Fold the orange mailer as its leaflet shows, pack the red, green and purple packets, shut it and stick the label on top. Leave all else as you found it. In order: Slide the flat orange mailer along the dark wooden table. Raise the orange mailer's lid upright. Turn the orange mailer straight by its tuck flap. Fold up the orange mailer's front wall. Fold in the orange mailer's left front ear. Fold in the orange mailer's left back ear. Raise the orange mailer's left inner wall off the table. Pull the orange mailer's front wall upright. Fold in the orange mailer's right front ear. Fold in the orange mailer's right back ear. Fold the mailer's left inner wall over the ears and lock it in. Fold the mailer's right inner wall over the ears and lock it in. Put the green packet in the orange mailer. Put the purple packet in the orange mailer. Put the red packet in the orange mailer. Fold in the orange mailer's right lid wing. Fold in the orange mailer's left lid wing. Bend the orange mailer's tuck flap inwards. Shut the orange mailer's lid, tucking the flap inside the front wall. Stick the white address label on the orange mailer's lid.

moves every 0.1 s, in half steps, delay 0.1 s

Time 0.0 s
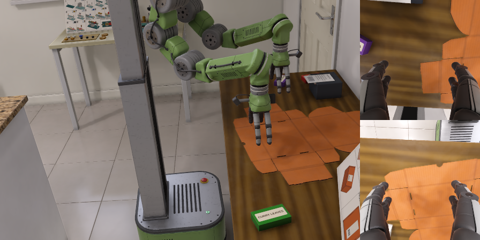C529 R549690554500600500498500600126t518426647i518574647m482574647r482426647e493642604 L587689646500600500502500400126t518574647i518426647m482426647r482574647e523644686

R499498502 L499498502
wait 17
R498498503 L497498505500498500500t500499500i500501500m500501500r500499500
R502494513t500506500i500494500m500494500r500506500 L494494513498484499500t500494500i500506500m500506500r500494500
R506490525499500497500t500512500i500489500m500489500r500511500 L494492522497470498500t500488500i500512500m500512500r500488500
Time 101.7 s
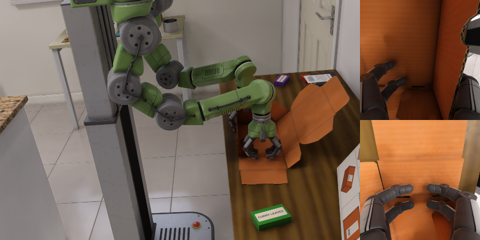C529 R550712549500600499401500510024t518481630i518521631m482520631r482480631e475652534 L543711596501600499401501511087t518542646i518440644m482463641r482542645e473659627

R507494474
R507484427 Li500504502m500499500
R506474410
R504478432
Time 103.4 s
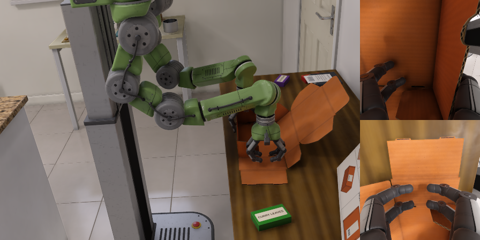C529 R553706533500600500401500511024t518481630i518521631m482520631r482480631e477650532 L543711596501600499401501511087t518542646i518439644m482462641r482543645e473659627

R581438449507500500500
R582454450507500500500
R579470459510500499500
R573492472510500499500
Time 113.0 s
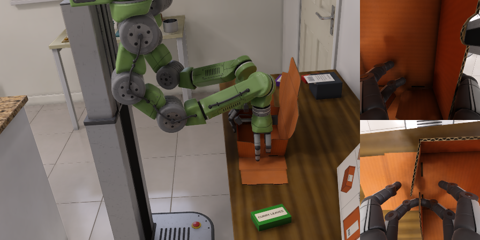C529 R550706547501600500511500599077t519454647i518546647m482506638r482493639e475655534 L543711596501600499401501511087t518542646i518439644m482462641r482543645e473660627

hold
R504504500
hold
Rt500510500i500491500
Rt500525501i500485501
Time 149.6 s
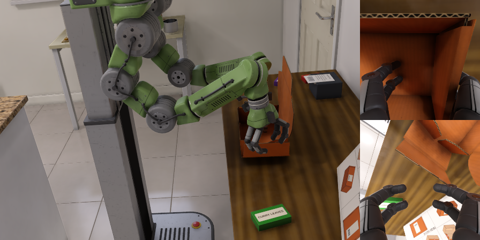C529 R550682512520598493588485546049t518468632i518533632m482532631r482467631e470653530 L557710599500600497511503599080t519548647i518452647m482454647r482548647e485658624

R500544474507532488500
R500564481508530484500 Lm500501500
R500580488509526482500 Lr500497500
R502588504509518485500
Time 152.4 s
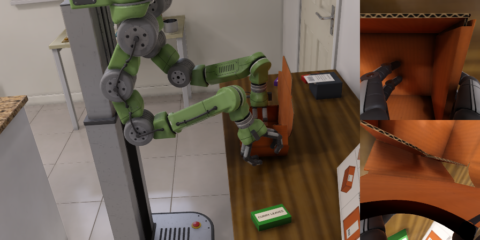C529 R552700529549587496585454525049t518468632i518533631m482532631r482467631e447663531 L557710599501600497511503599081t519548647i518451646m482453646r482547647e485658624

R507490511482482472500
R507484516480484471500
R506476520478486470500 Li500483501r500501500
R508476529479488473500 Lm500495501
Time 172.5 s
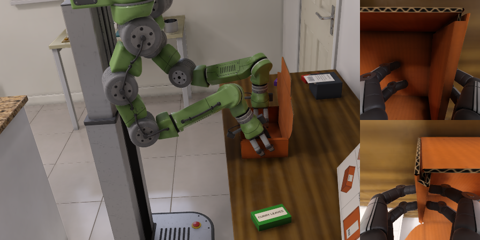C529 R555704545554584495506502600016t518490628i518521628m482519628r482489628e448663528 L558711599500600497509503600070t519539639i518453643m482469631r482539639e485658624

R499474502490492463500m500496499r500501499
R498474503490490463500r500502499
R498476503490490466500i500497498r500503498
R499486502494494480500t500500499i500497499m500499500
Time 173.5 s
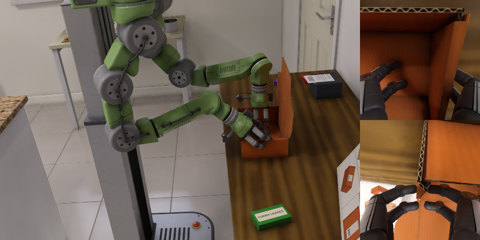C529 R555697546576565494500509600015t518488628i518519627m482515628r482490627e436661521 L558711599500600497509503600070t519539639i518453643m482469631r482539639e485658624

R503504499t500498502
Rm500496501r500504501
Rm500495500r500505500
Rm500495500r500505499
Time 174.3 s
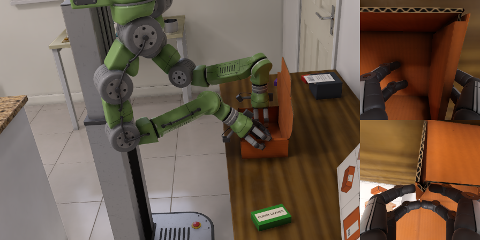C529 R555697546576565494500509600022t518486630i518524631m482508631r482495631e436661521 L558711599500600497509503600070t519539639i518453643m482469631r482539639e485658624

Rt500506496i500488495m500491493r500510493
Rt500509495i500484493m500486491r500515490
Rt500509495i500485493m500485490r500515490
Rt500504498i500495498m500490494r500510494
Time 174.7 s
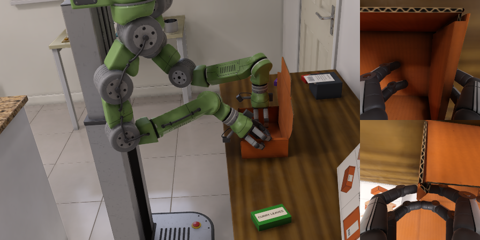C529 R555697546576565494500509600010t518490628i518516628m482507629r482497629e436661521 L558711599500600497509503600070t519539639i518453643m482469631r482539639e485658624

R502502501t500504498i500497499m500489493r500511493
Rt500503498i500499500m500490494r500510494
Rt500503500i500500502m500491497r500508497
Rt500504499i500498501m500490496r500510496
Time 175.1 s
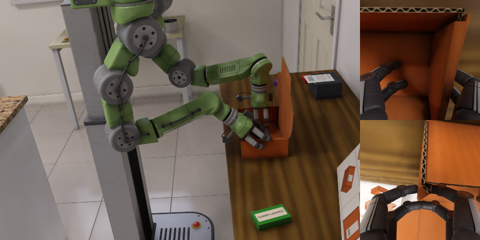C529 R555697546576565494500510600008t518491629i518515628m482507630r482497630e436661521 L558711599500600497509503600070t519539639i518453643m482469631r482539639e485658624

Rt500505497i500496499m500488494r500512494
R503504499t500506496i500493497m500486492r500513492
Rt500507495i500492496m500485490r500515490
Rt500508495i500491496m500483489r500516489
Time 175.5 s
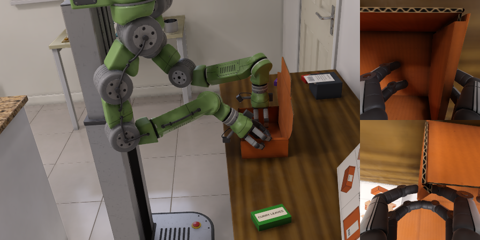C529 R555697546576565494500510600007t518492629i518515629m482507631r482497630e436661521 L558711599500600497509503600070t519539639i518453643m482469631r482539639e485658624

Ri500491495r500517488
Rt500509494i500490495m500481488r500518488
hold
hold
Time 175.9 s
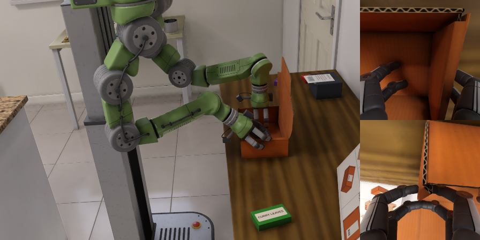C529 R555697546576565494500510600007t518492629i518514629m482507631r482497631e436661521 L558711599500600497509503600070t519539639i518453643m482469631r482539639e485658624

hold
R502504501
Rt501514490i500482489m500474480r500525480
R502506501t501518487i500476484m500469474r500530473
R502508501t500518486i500475483m500469473r500530472
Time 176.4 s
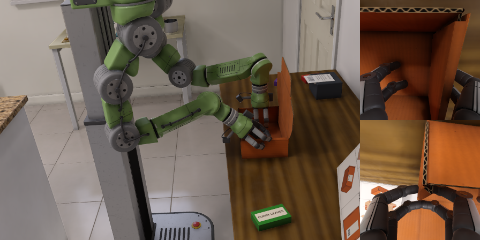C529 R555697546576564494500509600006t519492629i518514629m482507631r482497631e436661521 L558711599500600497509503600070t519539639i518453643m482469631r482539639e485658624

Rt499518486
Rr500531472
Rt500519485
Rt501519485
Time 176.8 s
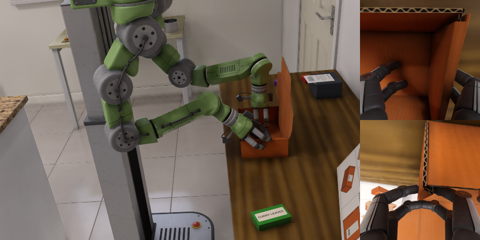C529 R555697546576564494501509600005t518492629i518514629m482507631r482498631e436661521 L558711599500600497509503600070t519539639i518453643m482469631r482539639e485658624

R502508501
R502514501
R502520501
R503526499
R503530499t500518486i500474481m500468472
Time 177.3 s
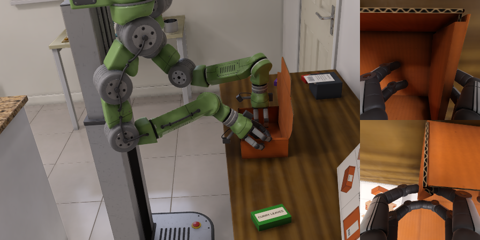C529 R555697546577564494500509600005t519493629i518514628m482507631r482498631e436661521 L558711599500600497509503600070t519539639i518453643m482469631r482539639e486658624

R503536499
R501542498
R501544498
R501546498
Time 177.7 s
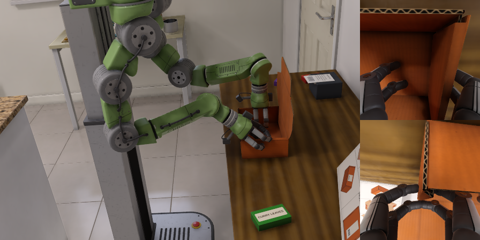C529 R555697546578563494500509600005t519492628i518514628m482507631r482498631e436661521 L558711599501600498509502600070t519539639i518453643m482469631r482539639e486658624

hold
hold
hold
hold
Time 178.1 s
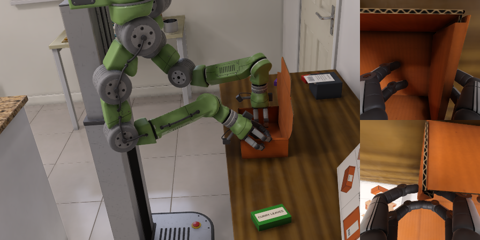C529 R555698546578563494500509600006t519492628i518513628m482507631r482498631e436661521 L557711599501600498509502600070t519539639i518453643m482469631r482539639e486658624

Rt499517488i500477484m500470475r500529474
Rt499515491i500480487m500472479r500526478
Rt499513492i500482489m500475481r500524481
R502544497t500513493i500484490m500476483r500522483
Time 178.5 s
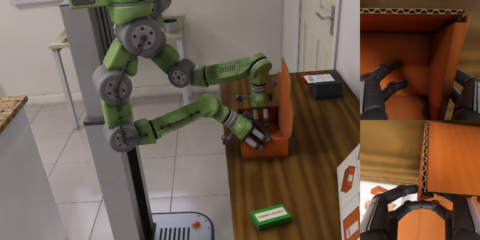C529 R555698546578563494500509600006t518491628i518513628m482507631r482498631e436661521 L558711599501600497509503600070t519539639i518452643m482469631r482539639e486658624

R502546497t500512494i500485492m500477485r500521485
R502548497i500486493m500478486r500520486
Rt500511494i500487493
R500550496t500511495m500479487r500519487
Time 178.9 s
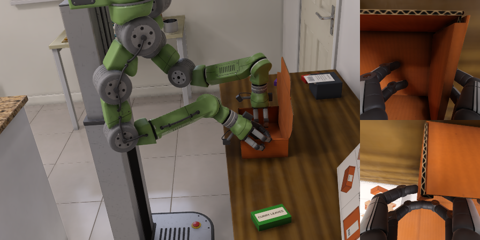C529 R555698546578562494500509600006t518491629i518513628m482507631r482498630e436661521 L557711599501600498509502600070t519539639i518452643m482469631r482539640e486658624

Ri500488494
R500548496m500480488
Ri500489494
Rr500518488
Rt500510495
hold
R500546496t500508496i500492496m500485492r500514492
R499536497t500503499i500497499m500494498r500505498
R499524497t500499500i500500501m500500501r500500501
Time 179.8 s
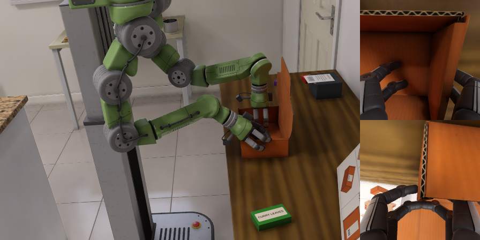C529 R555698546578562494500509600006t518491629i518513627m482508630r482498630e436661521 L558711599501600498509502600070t519539639i518452643m482469631r482539640e486658624

R501514498499500506500t500499500i500501500m500501500r500499500 L492528502
R500506500t500498500i500503500m500501500r500498501 L492522502
R500502500t500497500i500503500m500501499r500497501 L492510502
R500498500499498502500t500494501i500507501m500506499r500492501 L492496502
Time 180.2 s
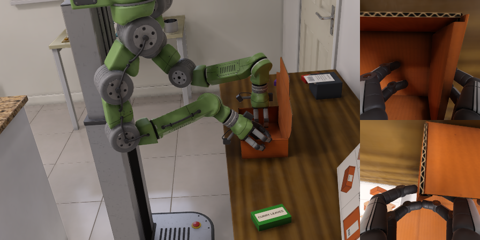C529 R555698546576564494500510599010t518488629i518514628m482510631r482496629e436661521 L558711599500600498509502600070t519539639i518452644m482469631r482539639e485658624

R500496500t500490502i500508502m500509499r500482501 L493480500
Rt500493501i500506502r500481501 L496466500t500503504i500501501m500495508r500505505
Rt500498501i500502502r500490501 L497472501t500504507i500506500m500488515r500506507
Ri500499501r500498500 Lt500509507i500502500m500488513r500509506
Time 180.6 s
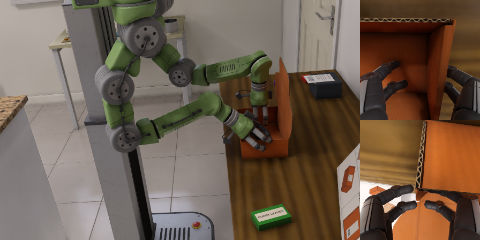C529 R555698546576565494499510599026t518480630i518522630m482518630r482480630e436661521 L557706599500600502509498600073t519539641i518451647m482465635r482541642e485656623

Ri500497501r500502500 Lm500489508
L500500500t500505502
hold
R497498501
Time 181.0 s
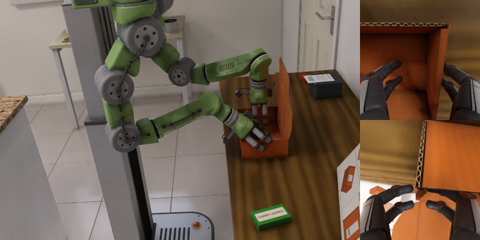C529 R555698546576565494499511599023t518481631i518519631m482519630r482480630e436661521 L557705599500600502509498600079t519548646i518453647m482452647r482548646e485656623

L498498503
R496500502 L497498505
R496500502 L497498505
hold
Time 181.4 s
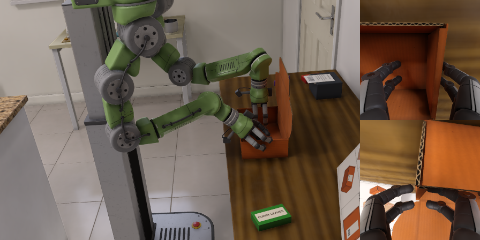C529 R555698546576565494499511599022t518481631i518519631m482519630r482481630e436661521 L557705600500600502509498600079t519548647i518453647m482452647r482548646e485656624

R497500501
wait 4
R496498500 L496498500
hold
hold
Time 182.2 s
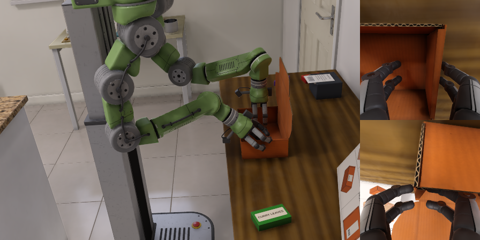C529 R555698546576565494499511599022t518481631i518519631m482519630r482481630e436661521 L556705600500600502509498600079t519548647i518453647m482452647r482548646e485656624

hold
R499498502 L499498502
R499488502e499488497 L499488502e500488500
R497472501e499472497 L497472501e500472500
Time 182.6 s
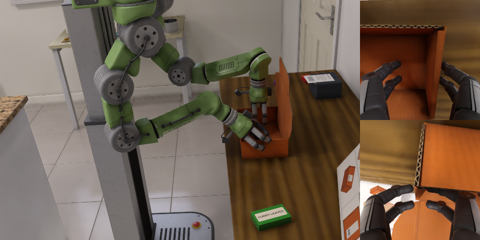C529 R555697546576565494499511599022t518481631i518519631m482519630r482481630e436660521 L556704600500600502509498600079t519548647i518453647m482452647r482548646e485655624

R497456501e499458497 L497456501e500458500
R497446501e501454498 L497446501e500452500
R497444501e501452498 L499444502e501450498
R497448501e500452500 L497448501e501452498
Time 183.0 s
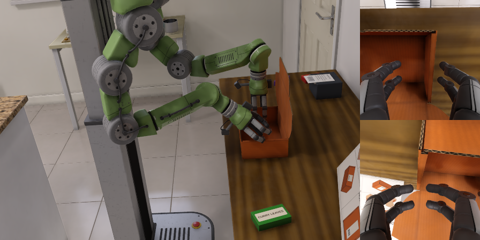C529 R554686546576565494499511599022t518481631i518519631m482519630r482481630e436651521 L556693600500600502509498600079t519548647i518453647m482452647r482548646e485645624

R500454500e500454500 L497454501e500454500
R500456500e500454500 L498456499e500454500
R497462501e498454499 L500462500e500456500
R497476501e499464497 L499476502e500468500
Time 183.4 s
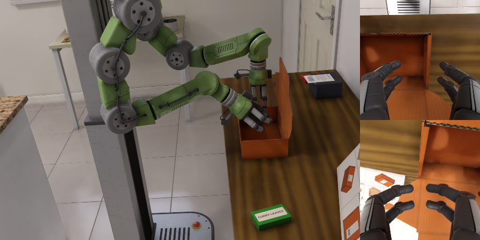C529 R554677546576565494499511599022t518481631i518519631m482519630r482481630e436641521 L556684600500600502509498600079t519548647i518453647m482452647r482548646e485636624

L497492501
hold
hold
R497498501499500497500
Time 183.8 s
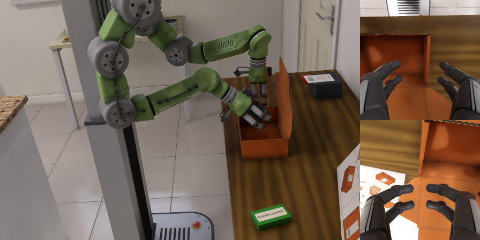C529 R554676546576565494499511599022t518481631i518519631m482519630r482481630e436639521 L556683600500600502509498600079t519548647i518453647m482452647r482548646e485634624

R497498501
Lt500502500i500498500m500499500r500502500
Lt500508501i500492501m500493501r500508501
Lt500517502i500483502m500483502r500517502
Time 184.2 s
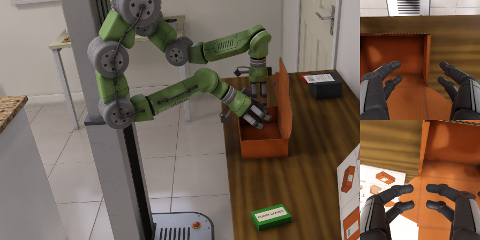C529 R554676546577564494499511599022t518481631i518519631m482519630r482481630e435639520 L556683600500600502509498600084t519550647i518450647m482450647r482550647e485634624

Lt500521500i500478500m500478500r500522500
Lt500518499i500482499m500482499r500518499
hold
Lm500496499
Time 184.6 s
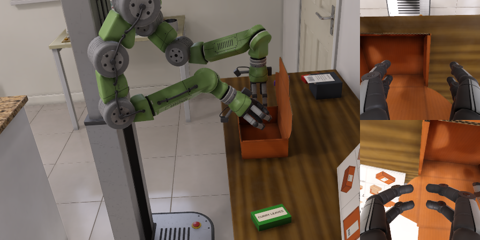C529 R554676546577564494499511599022t518481631i518519631m482519630r482481630e435639520 L556683600500600502509498600126t519574647i518427647m482427647r482573647e485634624

hold
hold
Rt500498502i500502502m500502502r500498502
Rt500487511i500513511m500513511r500487511
Rt500468517i500533517m500533517r500467517
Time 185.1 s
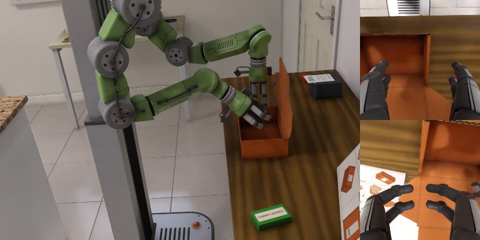C529 R554676546577564494499511599025t518480632i518520632m482520632r482480632e435639520 L556683600500600502509498600126t519575647i518426647m482426647r482574647e485634624

Rt500456514i500543514m500542514r500458514
Rt500464506i500537506m500537506r500463506
Rt500475498i500526498m500526499r500474499
Ri500513498r500487498
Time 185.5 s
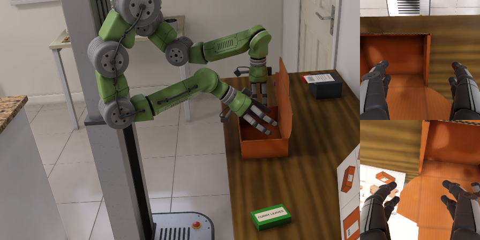C529 R554676546577564494499511599115t518434649i518565649m482565648r482435648e435639520 L556683600500600502509498600126t519575647i518426647m482426647r482574647e485634624

hold
hold
hold
R495500490495492511500t501507501i500496500m500496500r500503500 L497498512500514500500t500496500i500503500m500503500r500496500
